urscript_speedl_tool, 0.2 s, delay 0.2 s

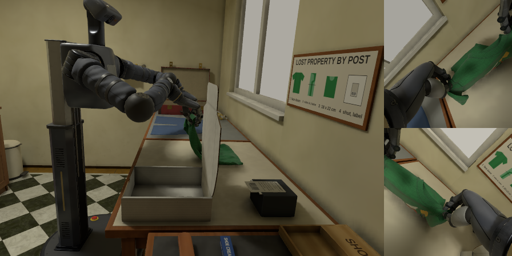R 18 248 1139, 18 98 4, 96 -19 23, 0, tips 18 44 122, 22 60 126, 3 58 125, -12 52 122, -27 53 109. L 3 246 1362, 10 100 -1, -99 10 10, 0, tips 16 -46 122, 22 -59 126, 4 -56 124, -12 -51 121, -28 -53 110. Base. Camera 442, 1 23 97, 100 -5 0

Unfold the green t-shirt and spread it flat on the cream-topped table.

speedl(in_tool([0.019, -0.123, 0.081, 0.00, 0.00, 0.00]), a=5) # right
rq_move(254) # right
set_thumb([0.000, 0.000, 0.000]) # right
set_index([0.000, 0.000, 0.000]) # right
set_middle([0.000, 0.000, 0.000]) # right
set_ring([0.000, 0.000, 0.000]) # right
set_little([0.000, 0.000, 0.000]) # right
speedl(in_tool([0.021, 0.115, 0.090, -0.03, 0.01, 0.00]), a=5) # left
rq_move(255) # left
set_thumb([0.000, 0.000, 0.000]) # left
set_index([0.000, 0.000, 0.000]) # left
set_middle([0.000, 0.000, 0.000]) # left
set_ring([0.000, 0.000, 0.000]) # left
set_little([0.000, 0.000, 0.000]) # left
set_base([0.000, 0.000, 0.00])
